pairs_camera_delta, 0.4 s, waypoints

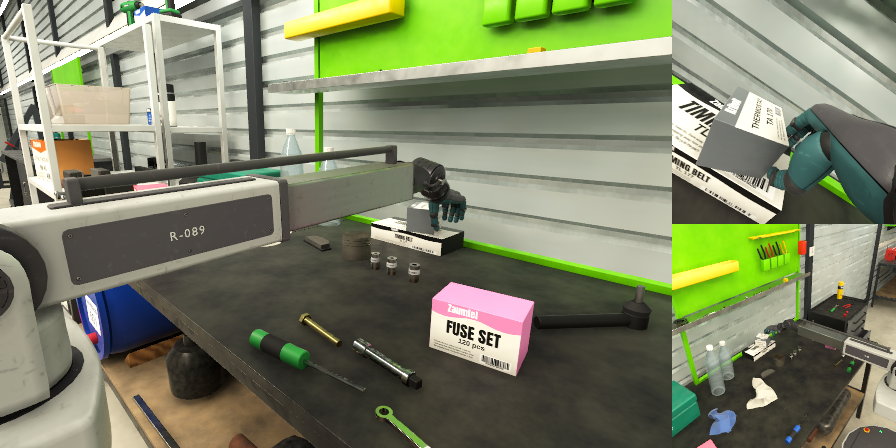R 294 -7 1096, 12 82 55, 66 -48 57, 40, tips 14 20 122, 21 75 123, 4 75 123, -13 76 119, -28 77 107. Camera 344, 0 -97 -24

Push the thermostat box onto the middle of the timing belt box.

position x=-13 y=-4 z=+18 grip=-1 thumb thumb_x=+1 thumb_y=+0 thumb_z=+0 index index_x=+0 index_y=+0 index_z=+0 middle middle_x=+0 middle_y=+0 middle_z=-1 ring ring_x=+0 ring_y=+0 ring_z=+0 little little_x=+0 little_y=+0 little_z=+0
